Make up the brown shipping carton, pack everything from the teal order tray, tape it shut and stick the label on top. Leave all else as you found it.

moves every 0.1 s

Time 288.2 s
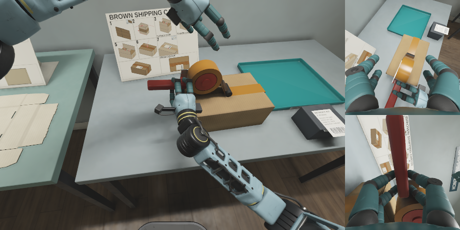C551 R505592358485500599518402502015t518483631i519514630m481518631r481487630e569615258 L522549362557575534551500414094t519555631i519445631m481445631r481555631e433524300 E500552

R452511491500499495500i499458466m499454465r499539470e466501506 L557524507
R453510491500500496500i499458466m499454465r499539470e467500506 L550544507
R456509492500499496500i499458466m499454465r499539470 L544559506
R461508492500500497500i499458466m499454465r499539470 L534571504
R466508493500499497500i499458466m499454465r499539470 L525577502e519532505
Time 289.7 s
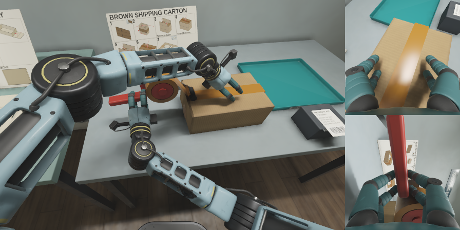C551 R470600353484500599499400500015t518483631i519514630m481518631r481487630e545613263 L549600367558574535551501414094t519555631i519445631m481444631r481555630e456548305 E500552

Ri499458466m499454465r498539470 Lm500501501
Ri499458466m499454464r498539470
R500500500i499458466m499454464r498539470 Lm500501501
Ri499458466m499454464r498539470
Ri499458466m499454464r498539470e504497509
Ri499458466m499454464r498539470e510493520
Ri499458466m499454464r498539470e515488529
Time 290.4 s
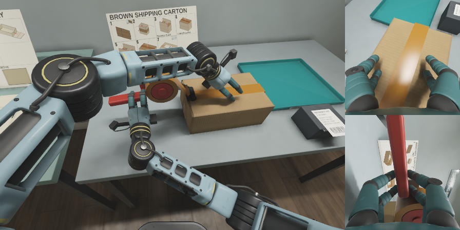C551 R470601353484500599499400500015t518483631i519514630m481518630r481487630e546612265 L549600367558574535551500414094t519555631i519445631m481444631r481555631e456548305 E500552

R500500500i499458466m499454464r498539470e515486532 Lm500502500
R495501500500500502500i499458466m499454464r498539470e506487525
R488502498500500501500i499458466m499454464r498539470e495491515
R481501497i498458466m499454464r498539470
R478500496i498458466m499454464r498539470
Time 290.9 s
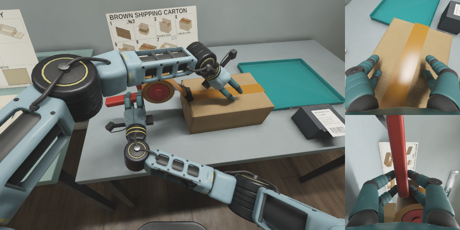C551 R466601352484500599498400499015t518483631i519514630m481518630r481487630e548608273 L549601367558574535551500414094t519555631i519445631m481445631r481556631e456548305 E500552

R482500497i498458466m499454464r498539470 Lr500499501
R489501498i498458466m499454464r498540470 Lm500501501
R498502499i498458466m499455464r498541469 Lm500501501
R506503501t501530485i498458466m499456465r498542469
R511502501i498458467m498460468r498545467 Lr500498500
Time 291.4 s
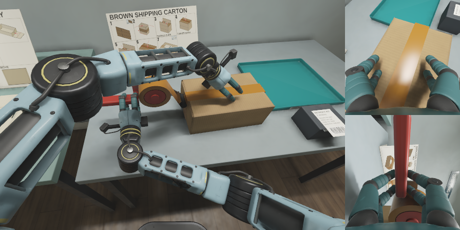C551 R463602352484500599500400500015t520483631i519514630m481513629r481482631e544607273 L549600367558574535551500414094t519555631i519445631m481445631r481556631e456548305 E500552

R514502502i499458466m499460468r498545466
R514504502t499530484i499458466m499460468r499546466
R512506503t499529485i499457466m499460469r499546466
R509510502i499457466m499461469r499546466
R507513502i499457466m499461469r499546466
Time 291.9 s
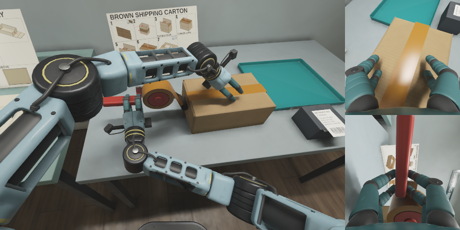C551 R465604352483500599502400500015t520484631i519515630m481512629r481481631e547608273 L550600367558574535551500414094t519555631i519445631m481445631r481556631e456548305 E500552

R506514502i499457466m499461469r499546466 Lr500497500
R506512502i499457466m499461469r499546466 Lr500496501
R506510502
R505506501
R501501500500501500500
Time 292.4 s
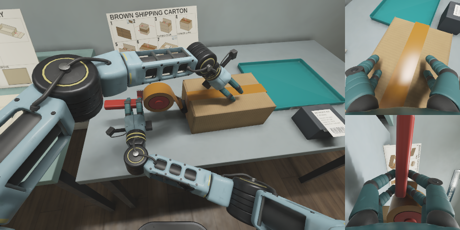C551 R466608352483500599502400500015t520484631i519515630m481512629r481481631e547609272 L550601367558574535552500414094t519555631i519445631m481445631r481556631e457548305 E500552

R496496500499501503500i499457466m499461470r499546466 L500504499r500496501
R491490499499501507500e489494506 L501499499
R487482498498501511500e487492507 L502491499r500495501
R487468497498500515500 L502478499
R491456497497500518500 L501464499r500498500
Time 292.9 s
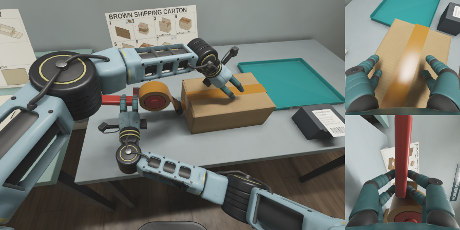C552 R461602351484500599517401503015t519483631i519514630m481512629r481482631e543607272 L550597366557574534552500414094t519555631i519445631m481445632r481552632e456546304 E500552

R496444497498500518500t500530484i499458467m499461470r499546465 L496448497m500500499r500502500
R501439498498500515500e493493507 L489435496
R502436499499500510500e496486518 L480421495
R502435499e495482522 L471413494m500499500
R502435499501500500500e493480522 L465414493
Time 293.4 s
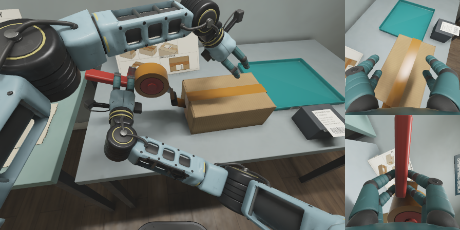C551 R461579351484500599534406506015t520484631i519514630m481512629r481482631e540603276 L543570365557574535552500415094t519555631i519445631m481445631r481554632e450534303 E500552

R503438499501500497500e491482518 L461423492
R505454499501500495500e495487514 L462440491
R509475500502500493500 L462456491
R517501501502500488500 L462469492
R527519503503500484500e529511498 L461476493
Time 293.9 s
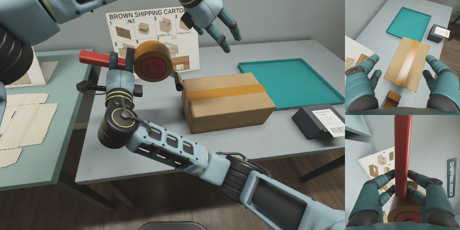C551 R465567351484500599526403504015t520484631i519514630m481512629r481482631e540599281 L529550363558574535552500414094t519555631i519445631m481445631r481554632e437524301 E500552

R538527505503500483500 L458483492
R548527506503500485500i499458467m499461471 L454488491
R555520508502501490500 L446493489
R559512508 L437497488
R562506509e556504493 L426502487e439508478
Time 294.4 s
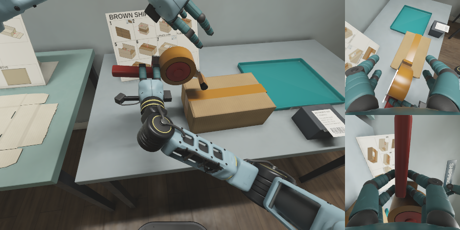C551 R484576354484500599511401502015t520484631i519514630m481512629r481482631e557605278 L508546359558574535552501414094t519555631i519445631m481445631r481554632e419523297 E500552

R565503509e559500491 L416505485
R569500510e562496489 L406509483
R573499511500501500500e564492485 L398512482
R578497511500500501500e567487481 L389516480
R577493512501500503500e565482480 L389518480
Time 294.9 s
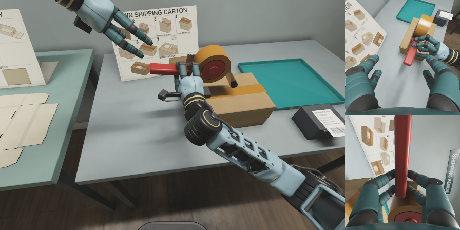C551 R511577359484501599512401503015t520484631i519514630m481512629r481482631e582604273 L471550354558573536552501414094t519555631i519445631m481445631r481554632e392531282 E500552

R557481510503498508500e548483485 L416515484
R532466509506495513500e526487494 L451510489
R512445511510491522500t499530483i500458468m500462472r500546464e507492504 L479505495
R502427514514487530500e494496512
R498413516516484537500e482499518
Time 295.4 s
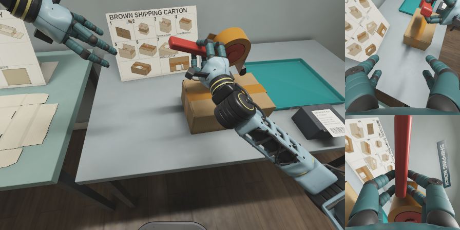C551 R522559364476485596538408495015t519484631i519514630m481513629r481482631e593599271 L454553351558574535552500414094t519555631i519445631m481445631r481554632e382537271 E500552

R496404516518482540500e470502524
R494399514520481540500e458502527 L500499498
R491398509521479539500e447501530
R484401497524477533500e443499528
R476406482527474525500e443496526
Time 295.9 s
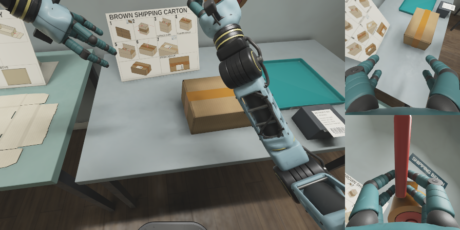C551 R518520368469446578580441492015t519483631i519514630m481513629r481482631e578599281 L454553351557574535552500414094t519555631i519445631m481445631r481554632e382536271 E500552

R467416464531473513500e455491522
R460427448534473502500
R457441434537475489500
R459456427537477477500e531463523
R474478432534481464500e570444517
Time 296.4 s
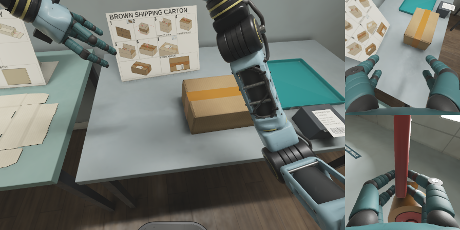C551 R502494346444424533580440494015t519483631i519514630m481513629r481482631e570592290 L454553351558574535552500414094t519555631i519445631m481445631r481554632e383536271 E500552

R492501444528488452500
R516525464520497444500
R537542482513505440500e606412459
R552554496508512439500e587418445
R559561504506516438500
